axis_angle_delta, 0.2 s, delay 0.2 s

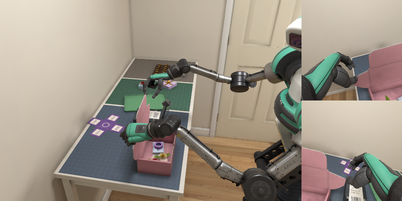R 666 -179 246, 30 40 -87, 95 -16 26, 28, tips 15 25 125, 24 68 125, 7 68 126, -10 40 66, -21 39 60. L 660 169 238, 28 -38 -88, -96 -15 -24, 28, tips 15 -25 124, 23 -68 125, 7 -68 125, -10 -40 67, -21 -39 60. Base. Camera 419 933 888, 18 -84 -51, -98 -20 -2

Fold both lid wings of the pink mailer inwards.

right position: 0.1 1.4 -2.2; rotation: 0.03 -0.06 1.00 0.7; gripper: 2.8; thumb: 0.0 0.0 0.0; index: 0.0 -0.1 0.0; middle: 0.0 -0.1 0.0; ring: -0.1 0.0 0.0; little: 0.0 0.0 0.0
left position: 0.2 -0.5 -2.1; rotation: -0.61 0.34 0.72 0.7; gripper: 2.8; thumb: 0.0 0.0 0.0; index: 0.0 0.0 0.0; middle: 0.0 0.0 0.0; ring: 0.0 0.0 -0.1; little: 0.0 0.0 0.0
base: 0.0 0.0 0.0
